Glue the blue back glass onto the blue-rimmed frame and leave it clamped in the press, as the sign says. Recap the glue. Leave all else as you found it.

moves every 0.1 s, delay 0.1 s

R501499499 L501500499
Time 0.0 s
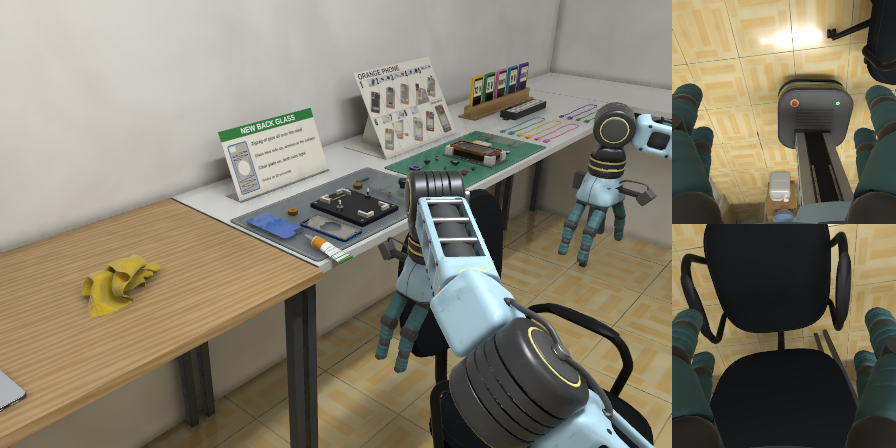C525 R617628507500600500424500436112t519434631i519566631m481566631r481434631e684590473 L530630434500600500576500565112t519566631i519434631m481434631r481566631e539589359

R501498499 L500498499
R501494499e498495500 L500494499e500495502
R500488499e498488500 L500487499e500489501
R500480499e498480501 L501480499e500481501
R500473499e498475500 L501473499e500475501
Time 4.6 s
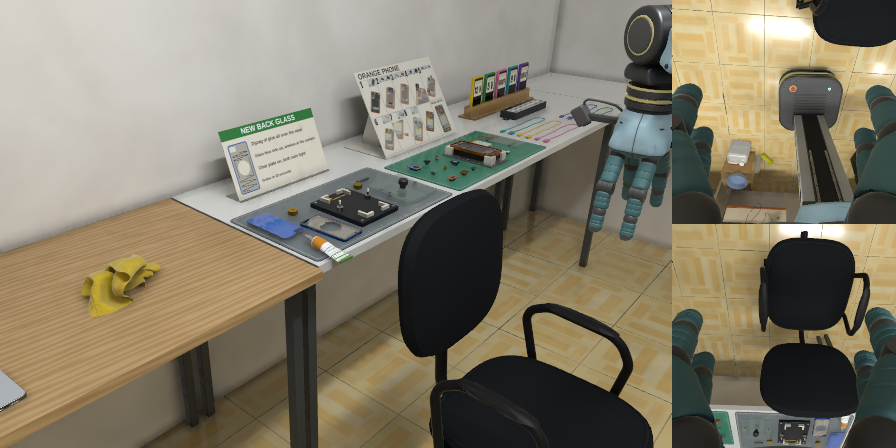C525 R668578523500600499437499423112t519434631i519566631m481566631r481434631e737540501 L595580436500600500563500577112t519566631i519434631m481434631r481566631e615539363

B490481507
B495491504
B499496501
B502494501
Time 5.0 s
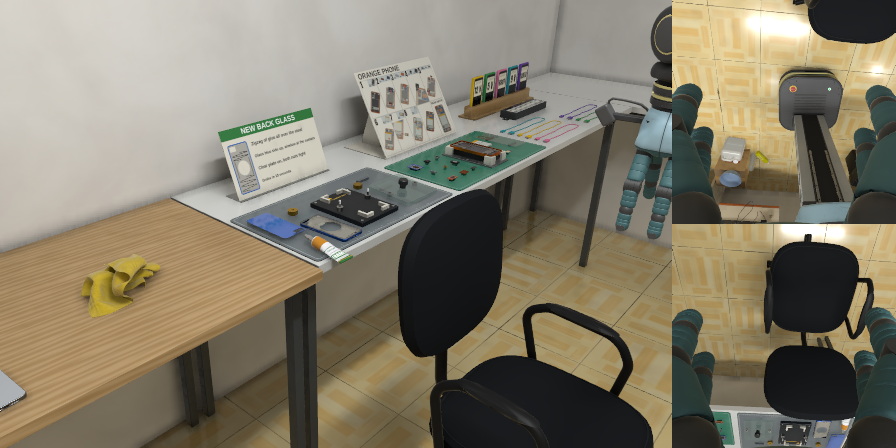C525 R673578525500600499438499421112t519434631i519566631m481566631r481434631e744540505 L602580436500600500562500579112t519566631i519434631m481434631r481566631e625540364

R500499498 B504487502
B505480503
B506473504
B507467505
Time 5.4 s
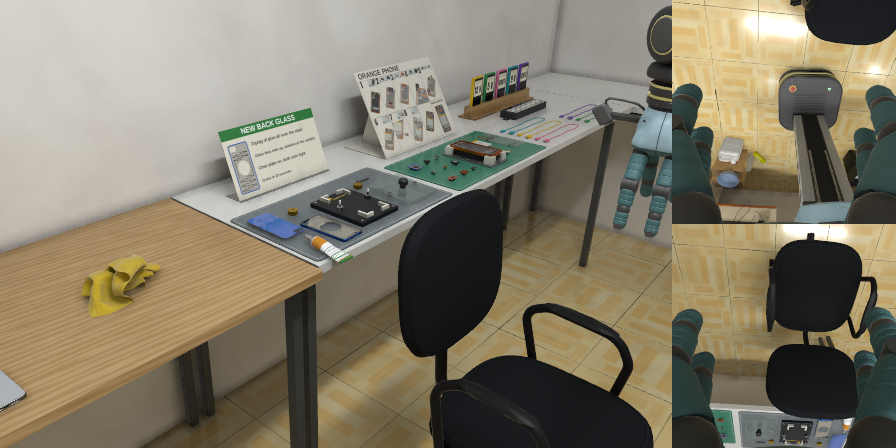C525 R673578529500600500439500421112t519434631i519566631m481566631r481434631e745540510 L603580440500600500561500579112t519566631i519434631m481434631r481566631e627539368

B509462506
B510457507
B512452508
B513448508
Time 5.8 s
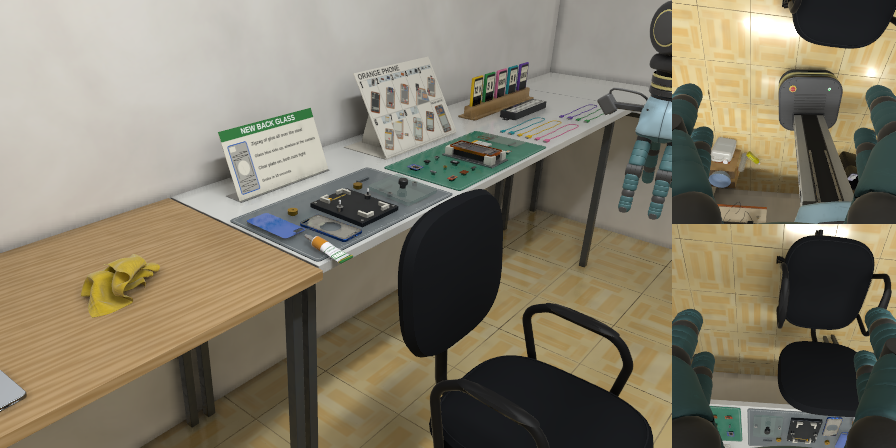C525 R678578546500600500440500420112t519434631i519566631m481566631r481434631e751540529 L610580455500600500560500580112t519566631i519434631m481434631r481566631e636539385

B514444509
B514440509
B515436510
B516434510
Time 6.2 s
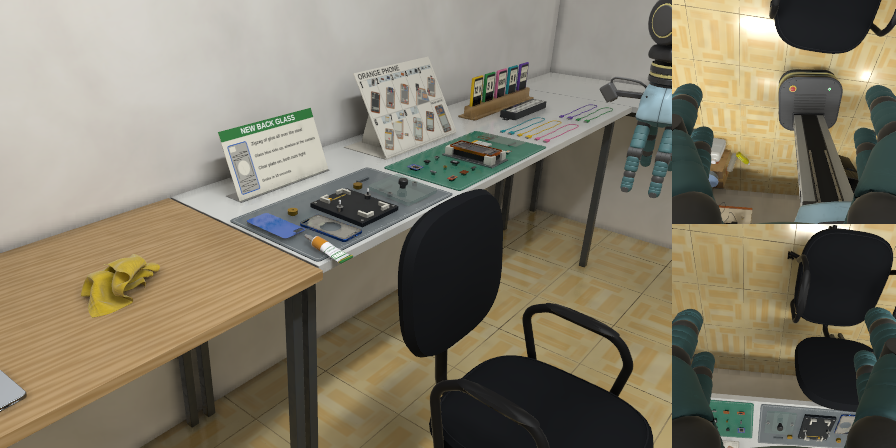C525 R684578565500600500442500419112t519434631i519566631m481566631r481434631e756540546 L618580473500600500558500582112t519566631i519434631m481434631r481566631e644539400

B516432511
B517430511
B517429511
B518429511
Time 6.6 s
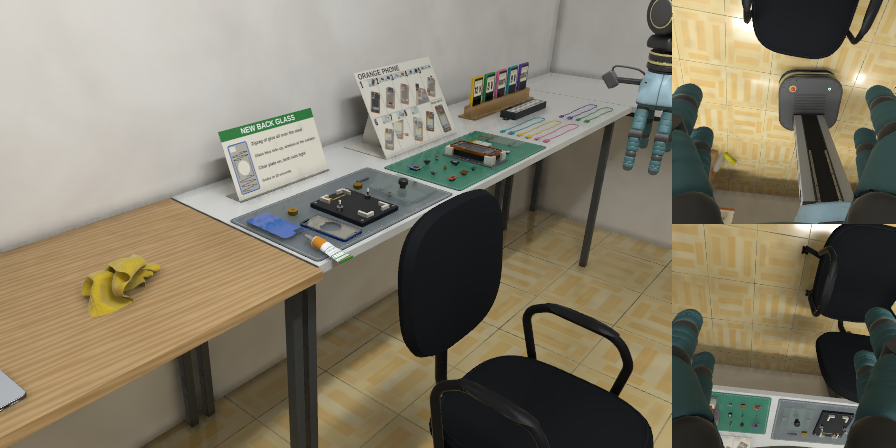C525 R691578590500600500445500417112t519434631i519566631m481566631r481434631e764540573 L628580496500600500555500583112t519566631i519434631m481434631r481566631e656539423

B517429512
B517429512
B517430511
B517432510
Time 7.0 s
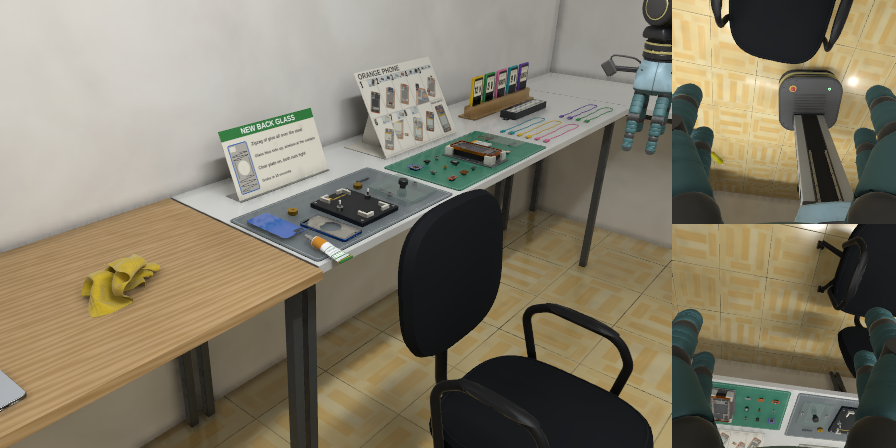C525 R697578616500600500447500415112t519434631i519566631m481566631r481434631e770540602 L637580520500600500552500585112t519566631i519434631m481434631r481566631e667539448

B516435510
B515438510
B514441510
B513445509
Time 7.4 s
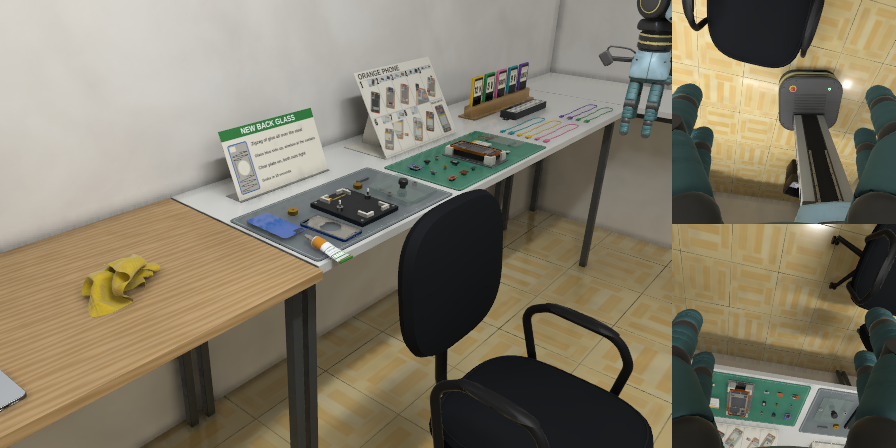C525 R702578640500600499450499413112t519434631i519566631m481566631r481434631e775540628 L644580543500600500550500587112t519566631i519434631m481434631r481566631e677539472

B512449508
B511454507
B510458506
B509464506
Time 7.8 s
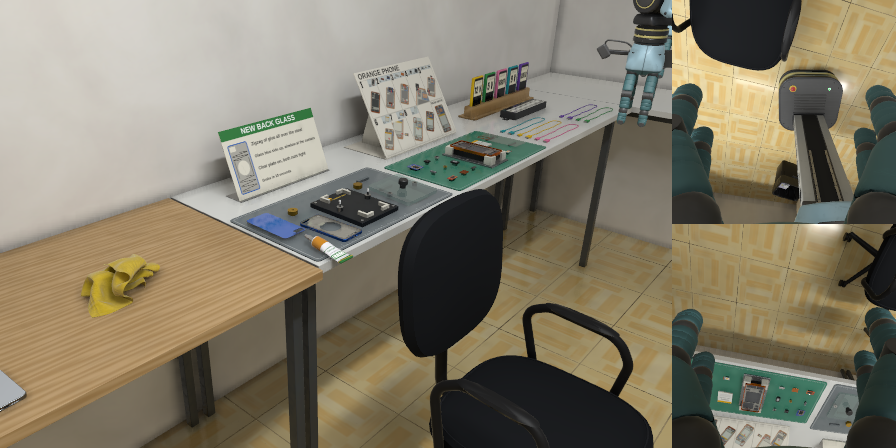C525 R705578659500600499452499412112t519434631i519566631m481566631r481434631e779540649 L650580560500600500548500588112t519566631i519434631m481434631r481566631e685539491

B507470505
B506476504
B504482503
B503488502
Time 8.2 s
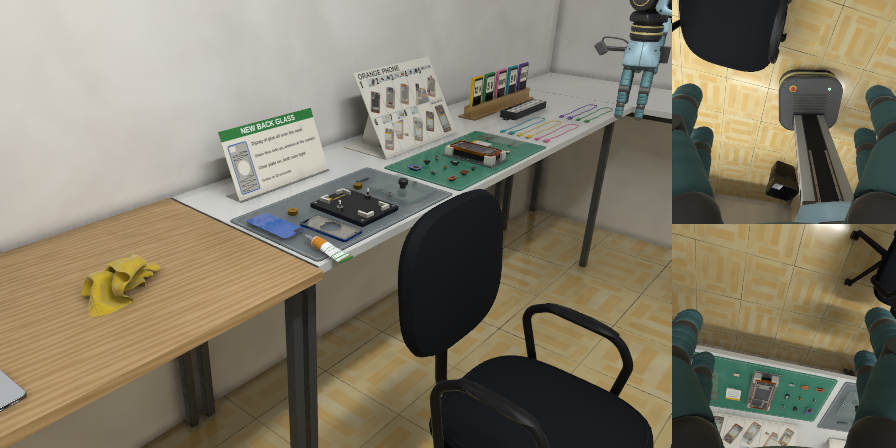C525 R707578670500600499453499412112t519434631i519566631m481566631r481434631e781540664 L653580570500600500547500588112t519566631i519434631m481434631r481566631e689539504

B501494501
B502497501
B506497502
B512494503
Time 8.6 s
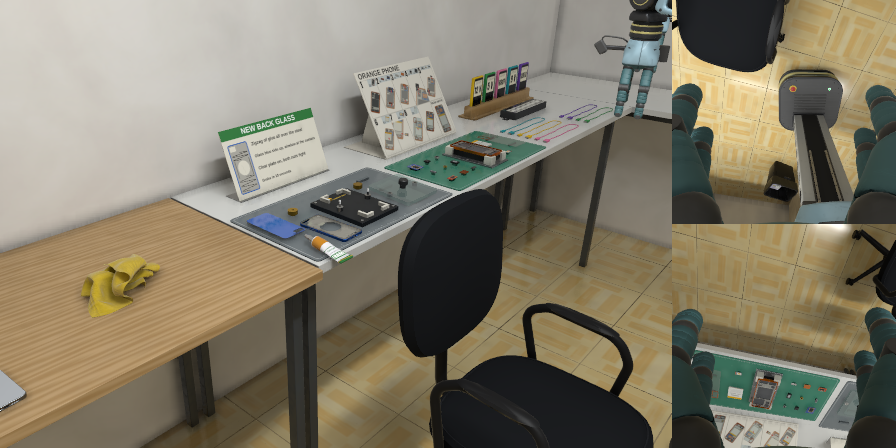C525 R706577671500600500454500411112t519434631i519566631m481566631r481434631e781540666 L653580571500600500546500589112t519566631i519434631m481434631r481566631e689539506

B519490505
B524486507
B529483509
B534481510
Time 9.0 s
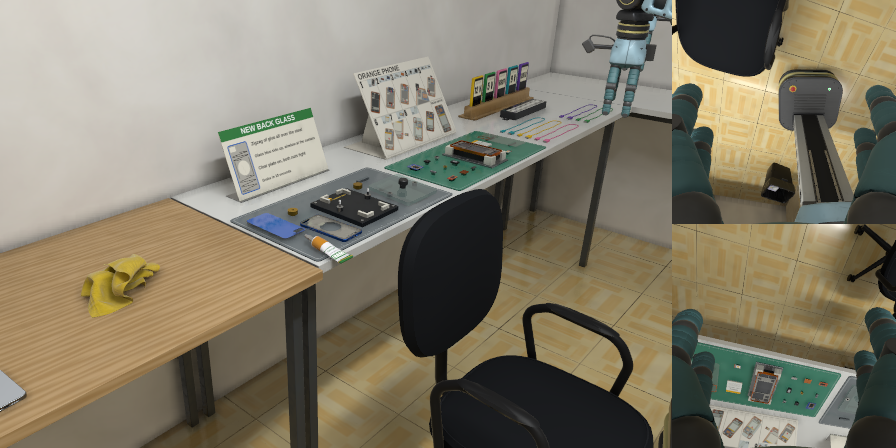C525 R698578679500600500455500411112t519434631i519566631m481566631r481434631e772540675 L646580578500600500545500589112t519566631i519434631m481434631r481566631e684540513

B539479511
B543476512
B547474513
B550472515
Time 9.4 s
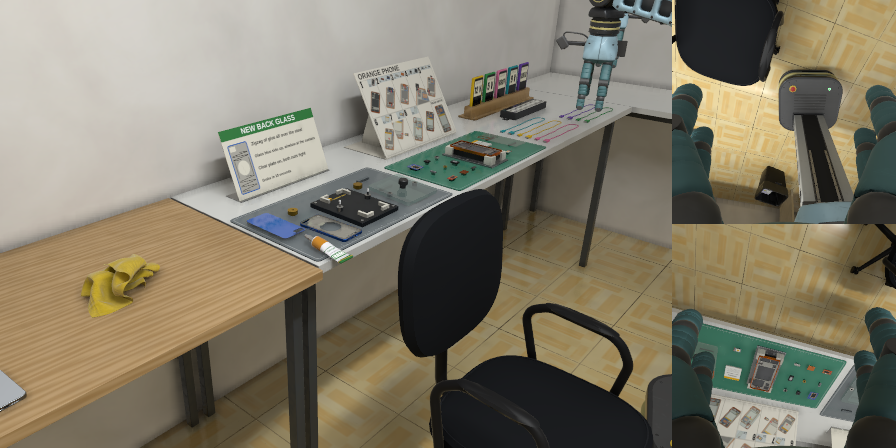C525 R683578692500600500458500409112t519434631i519566631m481566631r481434631e757540691 L635580590500600500542500591112t519566631i519434631m481434631r481566631e675539526

B553471516
B556470516
B559469516
B560467517
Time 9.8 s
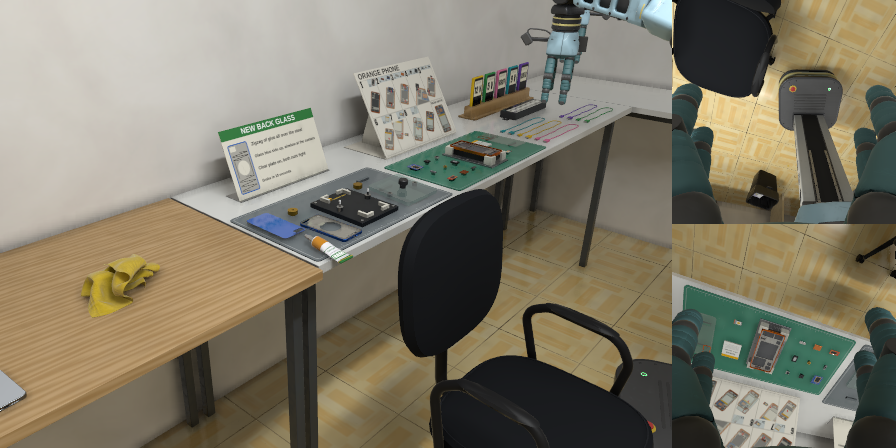C525 R665578707500600500462500408112t519434631i519566631m481566631r481434631e742540706 L621580602500600500538500593112t519566631i519434631m481434631r481566631e665539538

B560467518
B561467518
B561467518
B560467518
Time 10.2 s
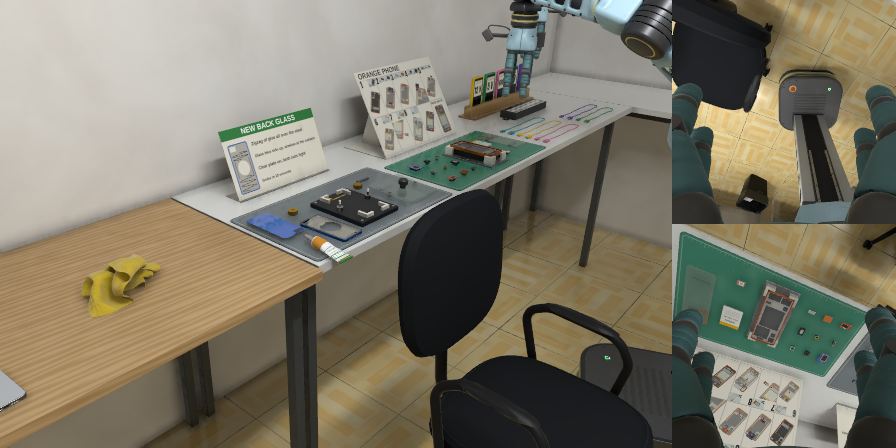C525 R641578724500600500467500406112t519434631i519566631m481566631r481434631e719540726 L603580618500600500533500594112t519566631i519434631m481434631r481566631e650539555

B558468517
B557469516
B555470516
B552472515
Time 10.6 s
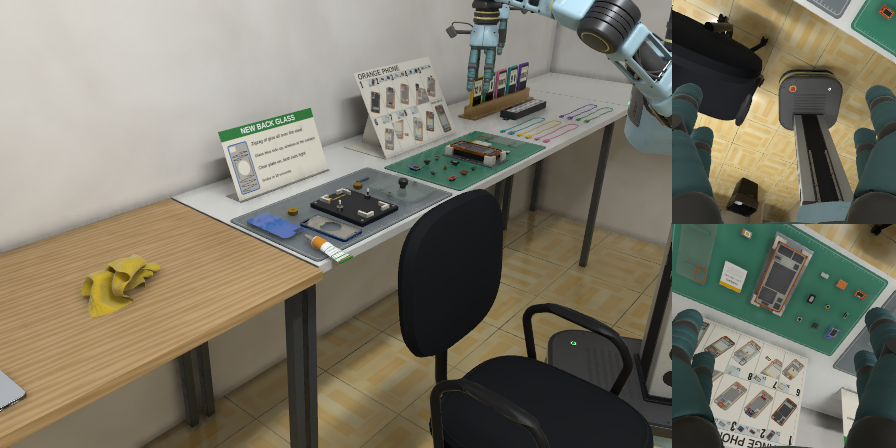C525 R618578740500600499471500404112t519434631i519566631m481566631r481434631e695540746 L585580631500600500529500596112t519566631i519434631m481434631r481566631e635539571

B548474514
B544476513
B540478512
B535480510
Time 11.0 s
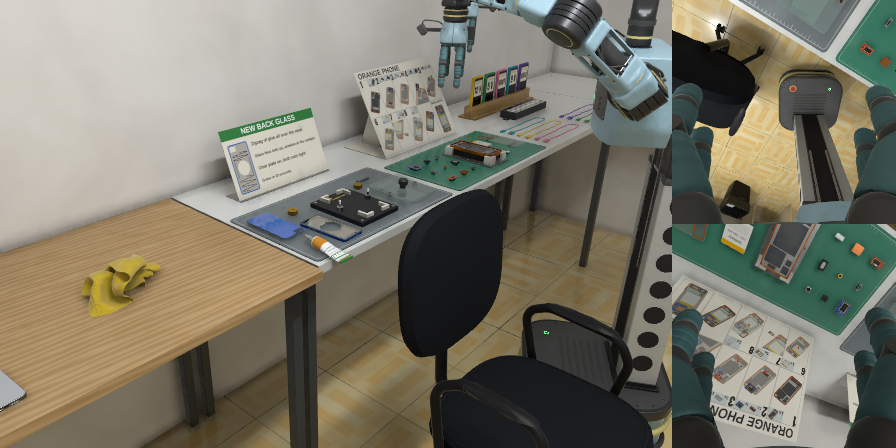C525 R598578751500600499475500403112t519434631i519566631m481566631r481434631e674540761 L569580642500600500525500597112t519566631i519434631m481434631r481566631e622539584

B530483508
B525486507
B520489506
B515492505
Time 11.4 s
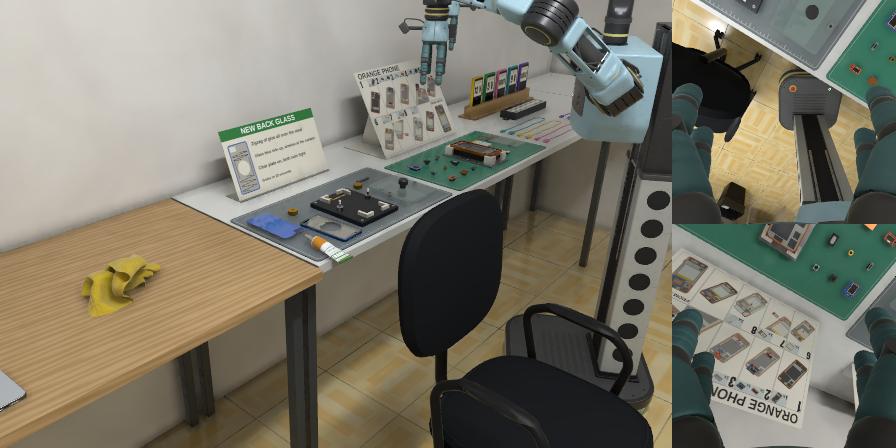C525 R586578758500600499477499403112t519434631i519566631m481566631r481434631e661540771 L560580648500600500522500597112t519566631i519434631m481434631r481566631e613539592

B509495503
hold
hold
hold
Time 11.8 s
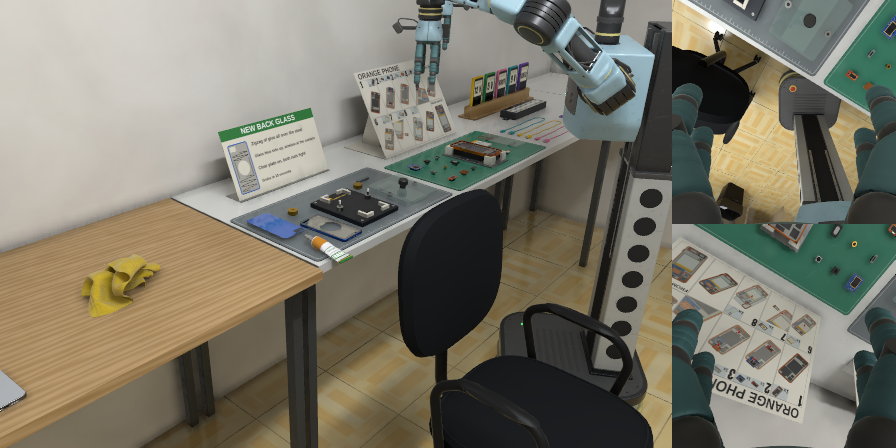C525 R582578760500600499478500402112t519434631i519566631m481566631r481434631e656540774 L557580649500600500522500598112t519566631i519434631m481434631r481566631e610539595

hold
hold
hold
hold
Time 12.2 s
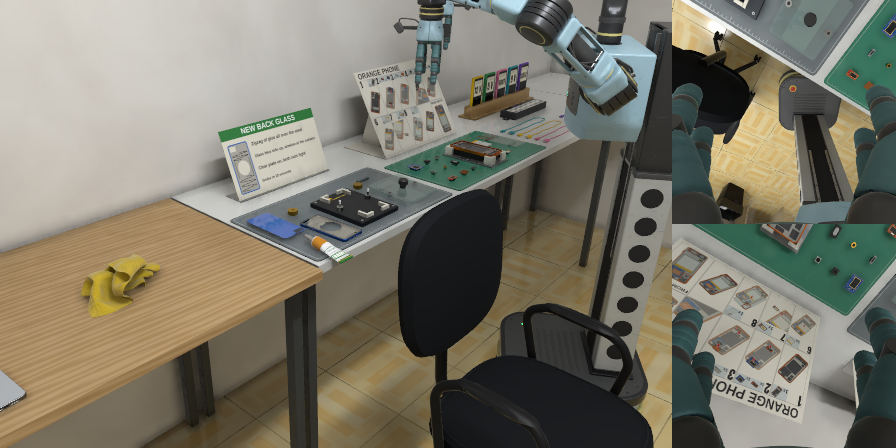C525 R582578760500600500478500402112t519434631i519566631m481566631r481434631e656540773 L557580649500600500522500598112t519566631i519434631m481434631r481566631e610539595

hold
R502499499
B503500501
B510501502
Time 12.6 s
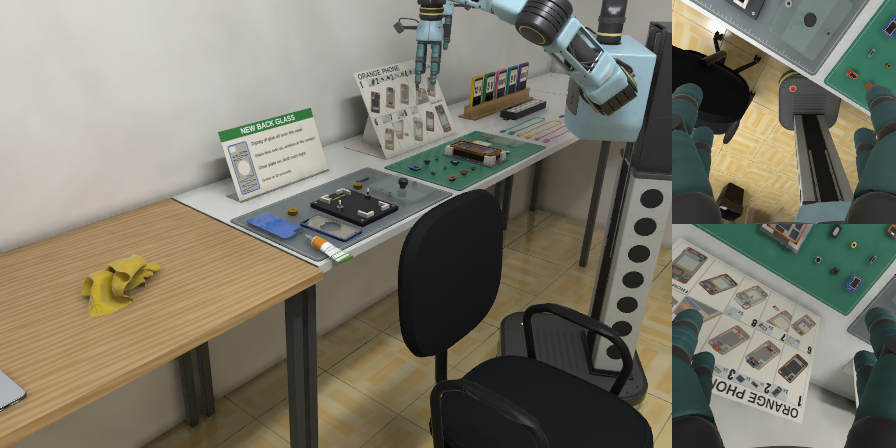C525 R583578760500600500478500402112t519434631i519566631m481566631r481434631e656540773 L557580649500600500522500598112t519566631i519434631m481434631r481566631e610539595

B519502504
B528503506
B536504508
B543505509
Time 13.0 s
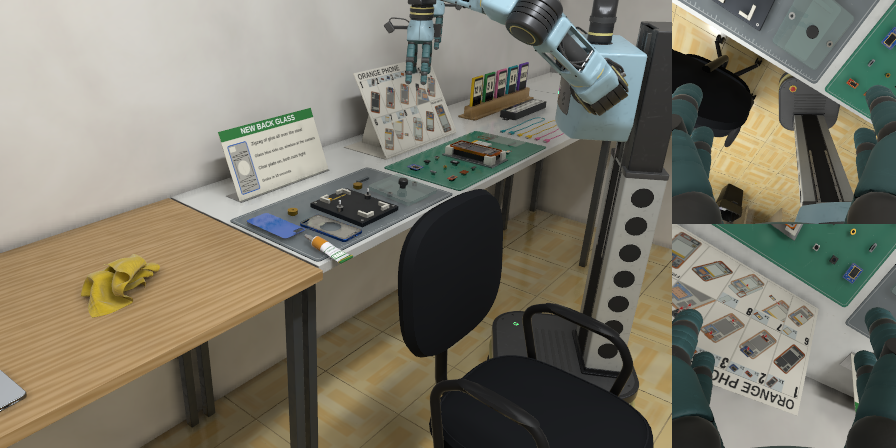C525 R571578759500600499480500402112t519434631i519566631m481566631r481434631e643541774 L547580648500600500520500598112t519566631i519434631m481434631r481566631e600540595

B548505510
B552506511
B554506512
B555506512
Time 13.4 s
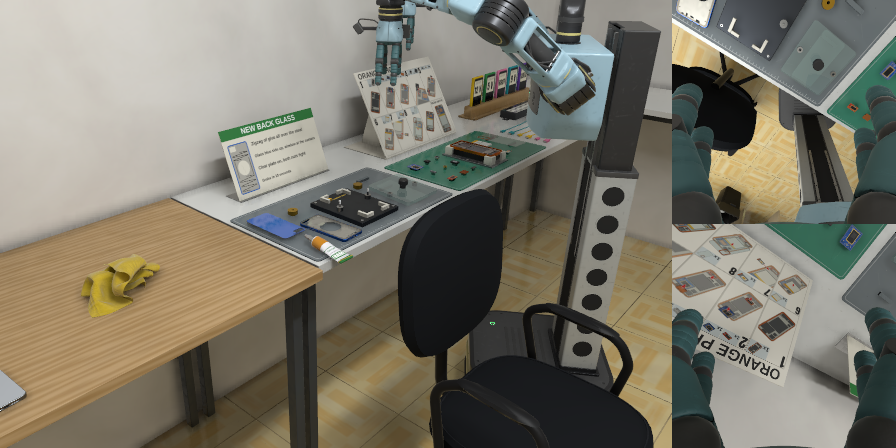C525 R550578758500600500482500402112t519434631i519566631m481566631r481434631e626540775 L529580646500600500518500598112t519566631i519434631m481434631r481566631e586539595

B554506512
B552506512
B548506511
B542505509
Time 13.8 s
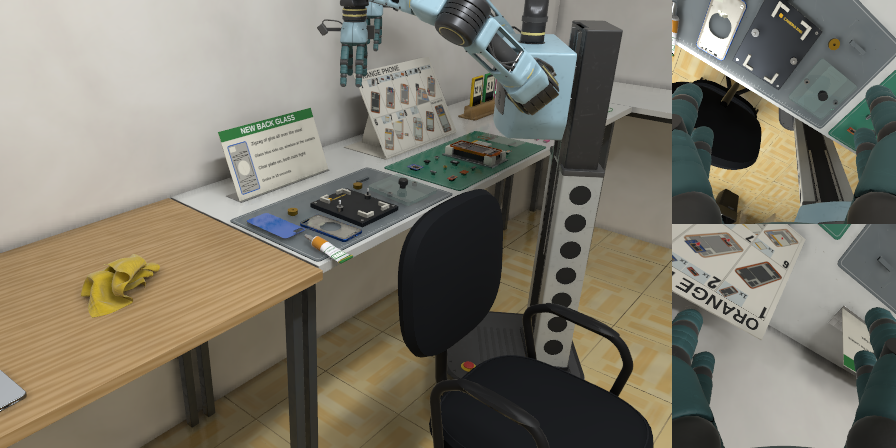C525 R522578755500600500486500401112t519434631i519566631m481566631r481434631e594540775 L505580643500600500514500599112t519566631i519434631m481434631r481566631e563539593

B535504507
B527502506
B518502505
B509501502
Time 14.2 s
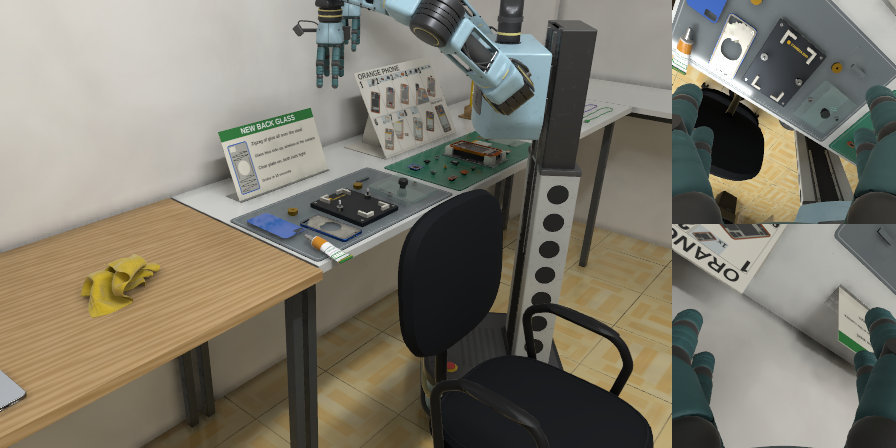C525 R509578753500600500488500401112t519434631i519566631m481566631r481434631e583540774 L495580641500600500512500599112t519566631i519434631m481434631r481566631e554539592

hold
hold
hold
hold
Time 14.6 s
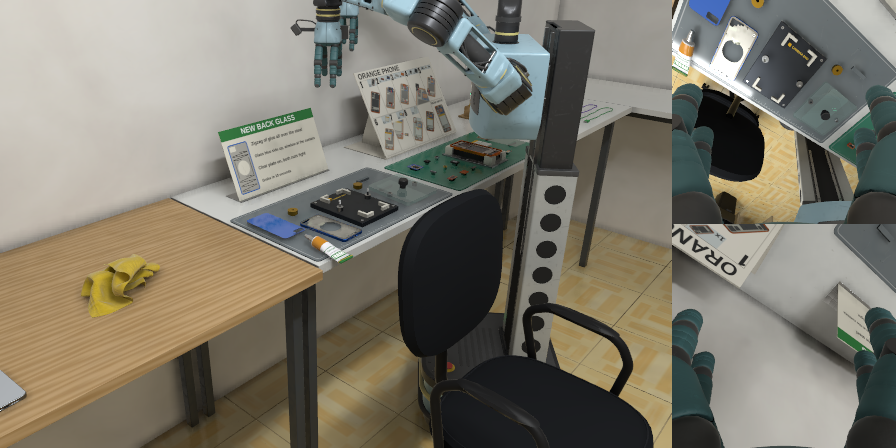C525 R509577753500600500488500401112t519434631i519566631m481566631r481434631e580540774 L494580641500600500512500599112t519566631i519434631m481434631r481566631e552539591

hold
hold
hold
hold
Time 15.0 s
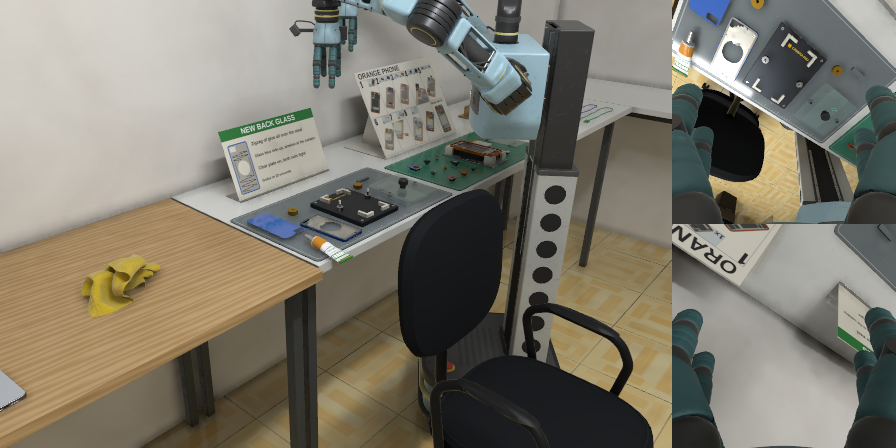C525 R508578753500600500488500401112t519434631i519566631m481566631r481434631e580540774 L494580641500600500512500599112t519566631i519434631m481434631r481566631e551539592

L502506497500502500500
L501514493500504500500t500499500i500501500m500501500r500499500
L500530487500508500500t500495501i500507502m500507502r500493502
L500544480500511500500t500497500i500503500m500503500r500497500
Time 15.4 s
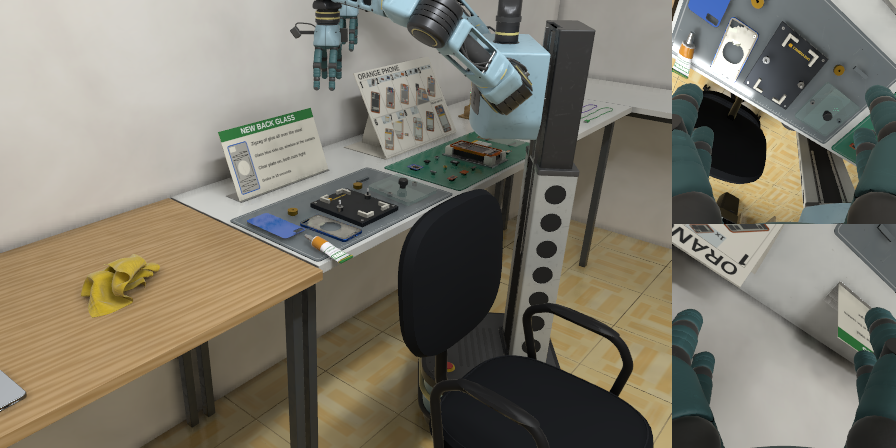C525 R508578753500600500488500401112t519434631i519566631m481566631r481434631e580540774 L494583640500600500514500599112t519565631i519435631m481435631r481565631e551540591

L500558474500515500500t500494502i500509503m500509503r500491503
L501567471500518500500t500498499i500501499m500501499r500499499e499526470
L501572469500519500500t500495501i500507502m500507502r500493502e500528471
L501574468500520500500t500499499i500500498m500500498r500500498
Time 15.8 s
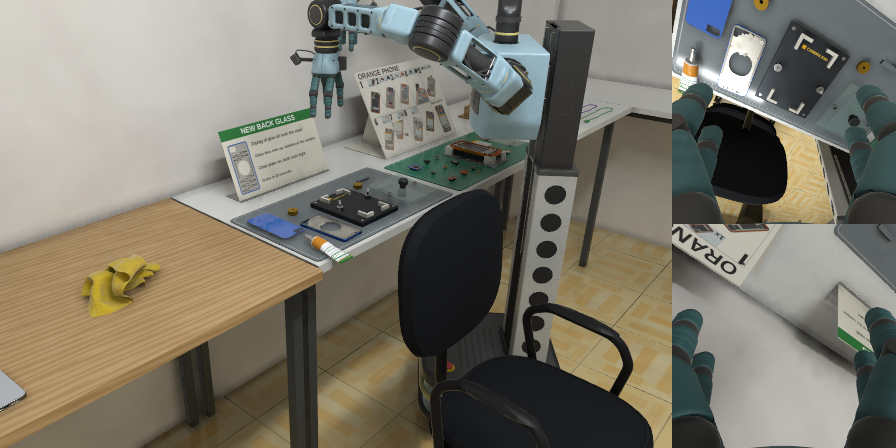C525 R508578753500600500488500401112t519434631i519566631m481566631r481434631e580540774 L493600632500600500529500596103t519560632i519441633m481441633r481559633e551546583

L501575468500520500500t500495501i500508501m500508501r500492501e499538472
L501574468500520500500t500499499i500499498m500499498r500501498
L500575468501520501500t500497501i500504501m500504501r500496501
L500574468501520501500t500491501i500513502m500513502r500487502e500540480
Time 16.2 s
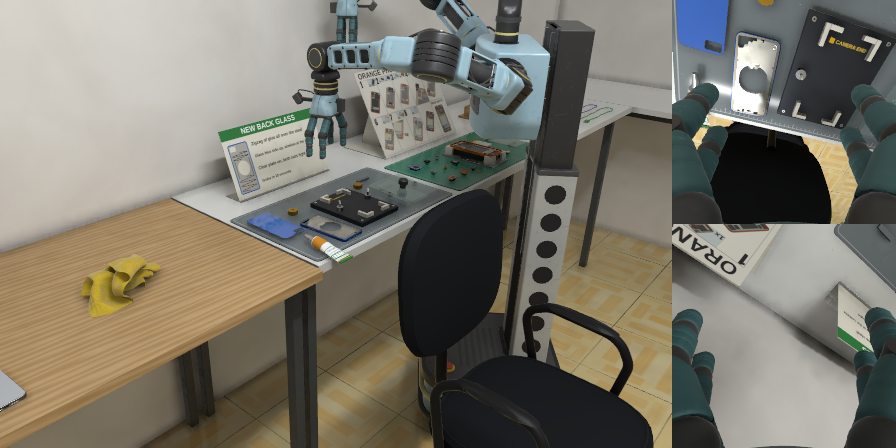C525 R508578753500600500488500401112t519434631i519566631m481566631r481434631e580540774 L493623623501600500549500587095t519556632i519445632m481445632r481555632e551556574

L501570469500518501500t500499500i500501500m500501500r500499500e501538483
L501563470500516501500t500495500i500508500m500508500r500492500e501533487
L501547473500512501500t500505498i500492497m500492497r500508497
L501531478
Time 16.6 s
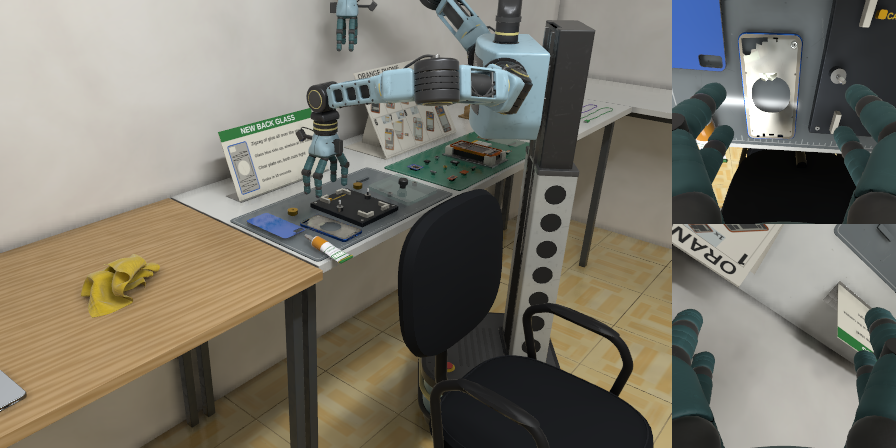C525 R508578753500600500488500401112t519434631i519566631m481566631r481434631e580540774 L492644613500600500564500577084t519551632i519452633m481452633r481549633e551568568

L501516486500504500500r500507498
L501507492
Li500499500m500499500
hold
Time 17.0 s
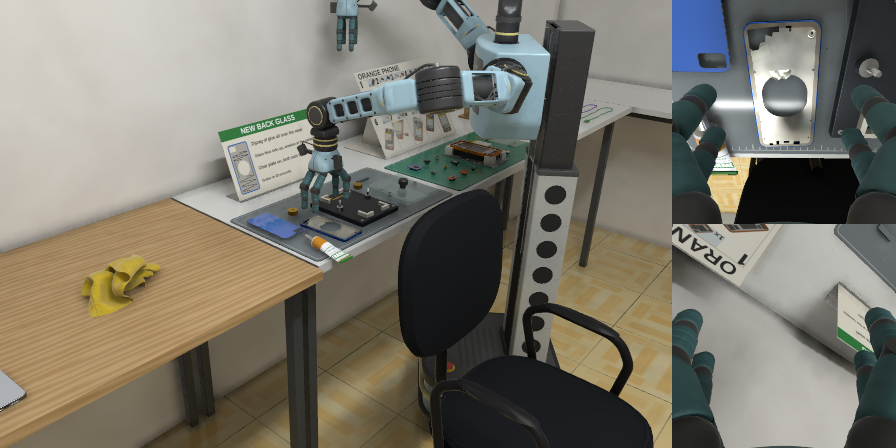C525 R508578753500600500488500401112t519434631i519566631m481566631r481434631e580540774 L492650609500600500568500573096t519556631i519444631m481444631r481555631e552571566

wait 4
L502498501
hold
hold
hold
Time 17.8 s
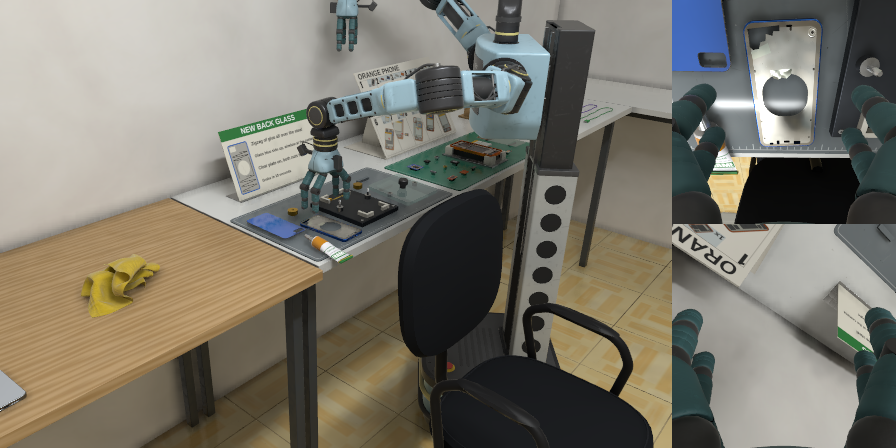C525 R508578753500600500488500401112t519434631i519566631m481566631r481434631e580540774 L493650609500600500568500573096t519556631i519444631m481444631r481556631e552571566

hold
L503505498500499500500t500499500i500501500m500501500r500499500
L505512496500498500500t500496500i500504500m500504500r500496500
L508522494500497500500t500496501i500506501m500506501r500494501
L509529494500496501500t500496500i500504500m500504500r500496500
L508533494t500497501i500504501m500504501r500495501
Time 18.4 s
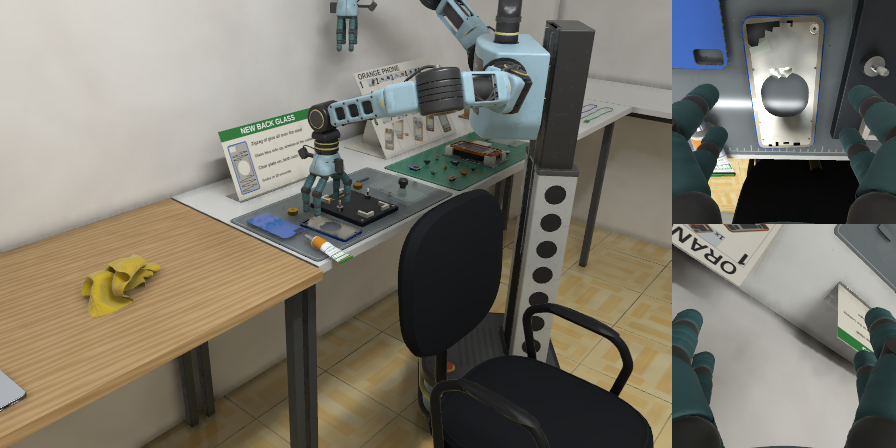C525 R508578753500600500488500401112t519434631i519566631m481566631r481434631e580540774 L493653608500600500567500574090t519553631i519447631m481447631r481553631e553572566

L505534496t500493501i500509501m500509501r500491501e496517501
L503529498t500499500i500502500m500502500r500498500e497516501
L502522499t500496500i500506500m500506500r500494500e496516502
L502514500t500503499i500497499m500497499r500504499e498511501
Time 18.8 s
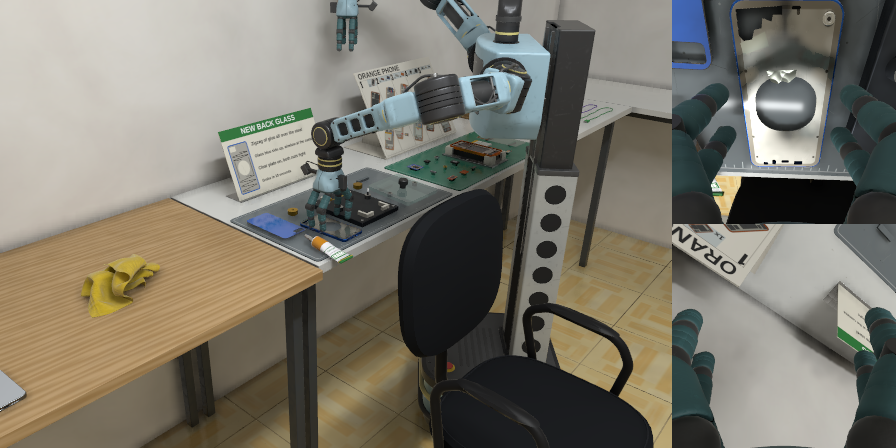C525 R508578753500600500488500401112t519434631i519566631m481566631r481434631e580540774 L495663606500600500565500576078t519547632i519453632m481453632r481546632e552577565

hold
L501502500i500496499m500496499r500505499
Lt500496500i500504500m500504500r500496500
hold
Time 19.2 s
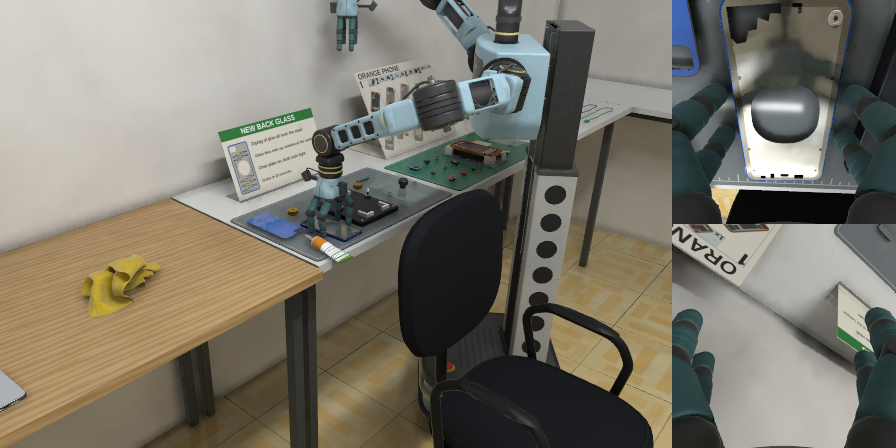C525 R508578753500600500488500401112t519434631i519566631m481566631r481434631e580540774 L495666606500600500565500576083t519550631i519451631m481452631r481549631e552579565

Lt500495500m500505500
Lt500495500i500504500m500505500r500495500
Lt500495500i500504500m500505500r500495500
Lt500501500i500499500m500501500r500495500
Lt500498500i500503500m500504500
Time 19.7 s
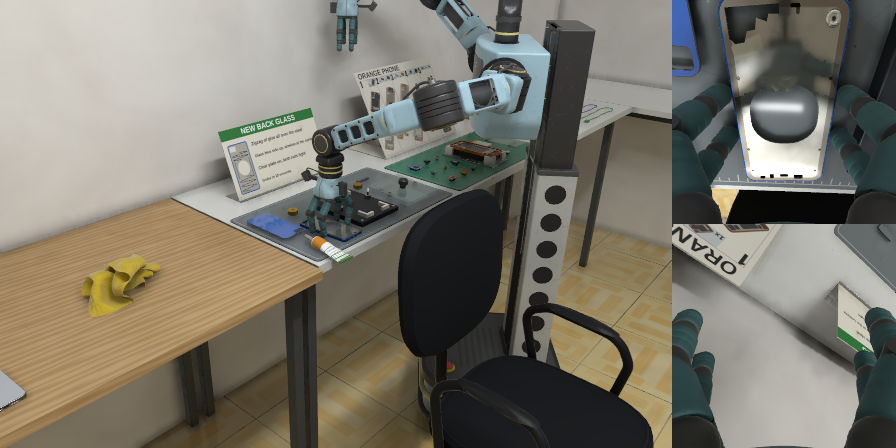C525 R508578753500600500488500401112t519434631i519566631m481566631r481434631e580540774 L495666606499600500565500576071t519544631i519456631m481456631r481544631e552579565

Lt500494500i500509500m500510500r500491500
Lt500490500i500515500m500515500r500486500
Lt500490500r500485500
hold
Li500514499m500515499
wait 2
L501495500
L501488500
L502473502
L503461505
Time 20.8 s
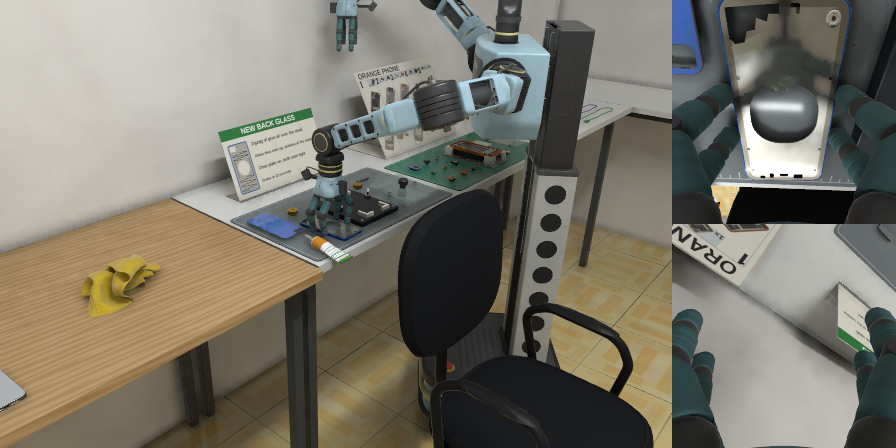C525 R508578753500600500488500401112t519434631i519566631m481566631r481434631e580540774 L495664606500600500565500576071t519543631i519456631m481457631r481544631e552579565

L508459514
L514465524500501500500
L520477538
L525487548500503500500
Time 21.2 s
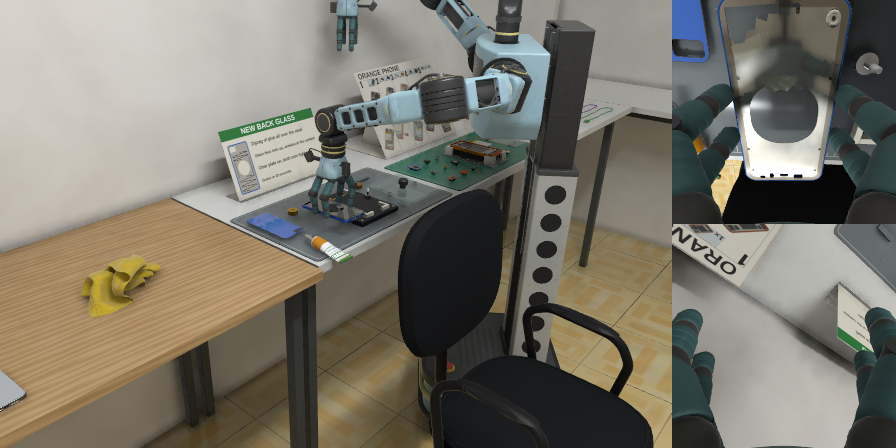C525 R508578753500600500488500401112t519434631i519566631m481566631r481434631e580540774 L497653611499600500565500576071t519543631i519456631m481457631r481544631e554576563

L528494555
L530498557500503500500e481492521
L529503554500503500500
L526507547
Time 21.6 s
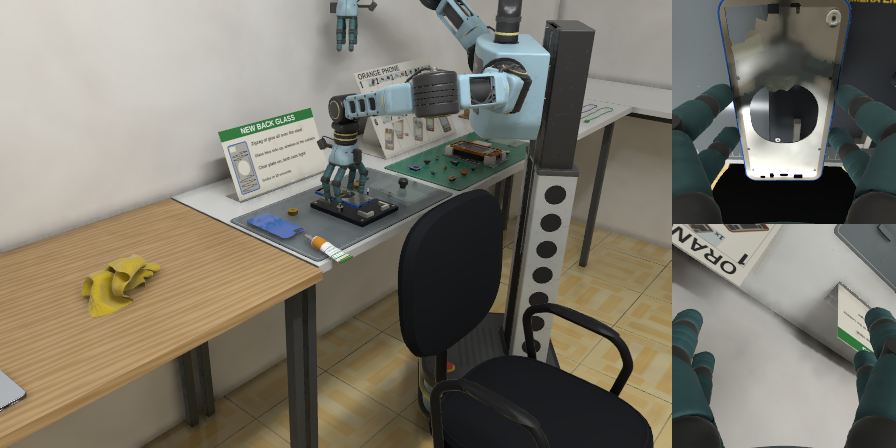C525 R508578753500600500488500401112t519434631i519566631m481566631r481434631e580540774 L506651629499600500567501574071t519543631i519456631m481457631r481544631e549573569

L520511535
L513513523
L508510513
hold
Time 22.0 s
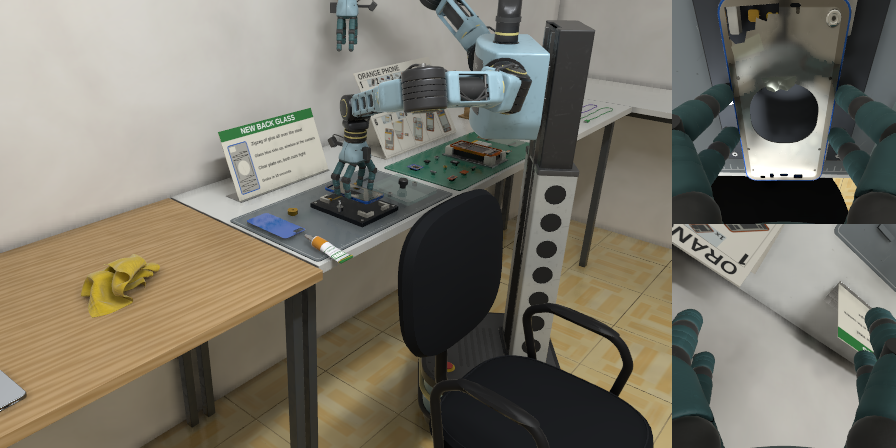C525 R508578753500600500488500401112t519434631i519566631m481566631r481434631e580540774 L511654638499600499568501573071t519543631i519456631m481457631r481544631e546573573

hold
hold
hold
L500504499501501500500
L499508498
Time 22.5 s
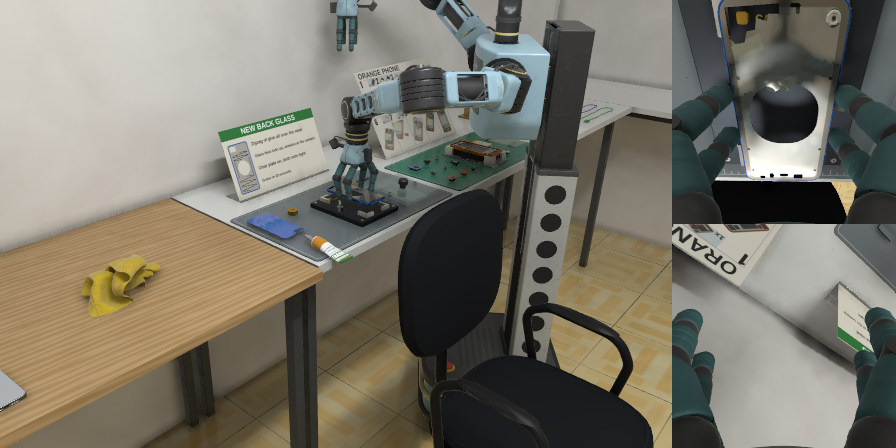C525 R508578753500600500488500401112t519434631i519566631m481566631r481434631e580540774 L512655639499600500568501573071t519543631i519456631m481457631r481544631e545574574

L499512498500501499500
L499513498500501499500
L500512499
L500511500
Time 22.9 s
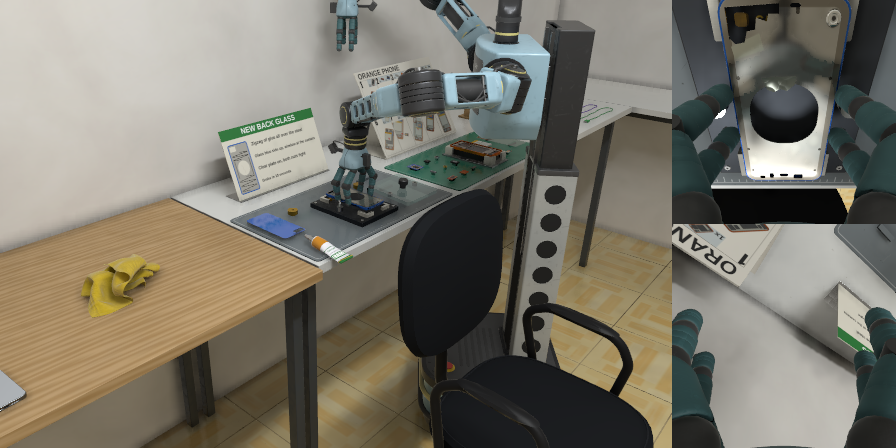C525 R508578753500600500488500401112t519434631i519566631m481566631r481434631e580540774 L511659638500600500569500572071t519543631i519456631m481457631r481544631e544575575

L501509500
L501508500
L501505500
hold
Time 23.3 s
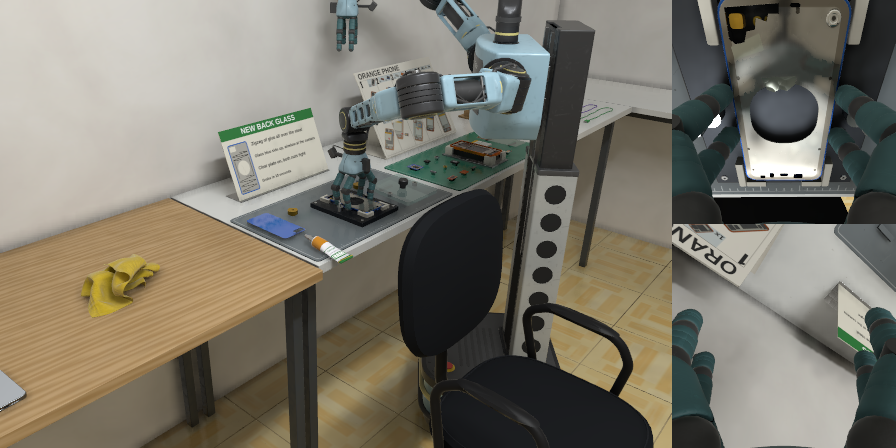C525 R508578753500600500488500401112t519434631i519566631m481566631r481434631e580540774 L511662638500600500569500572071t519543631i519456631m481457631r481544631e544577575

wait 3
Lt500493500i500511500m500511500r500490500
Lt500498500i500504500m500504500r500496500
Lt500501500i500499500m500499500r500501500
Lt500503500i500497500m500497500r500503500
Lt500505500i500495500m500495500r500505500
Lr500504500
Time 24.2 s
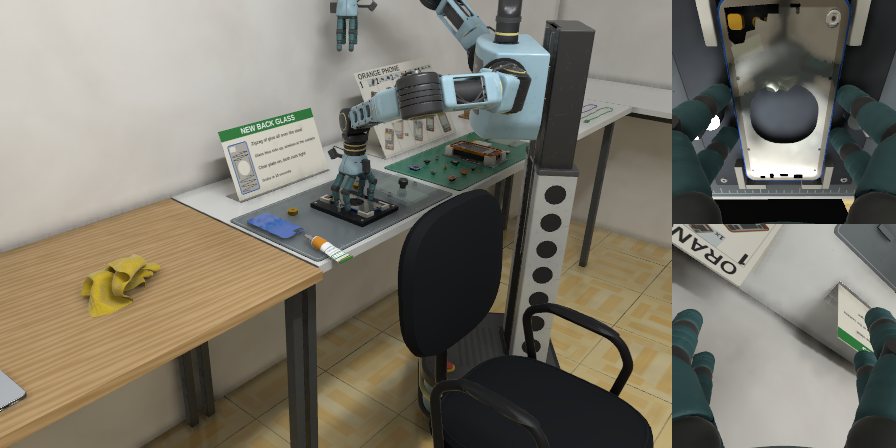C525 R508578753500600500488500401112t519434631i519566631m481566631r481434631e580540774 L511662638500600500569500572076t519546631i519454631m481454631r481546631e544577576

Lt500502500r500502500
Li500499500
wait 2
L501494499
L500486499
L500472497
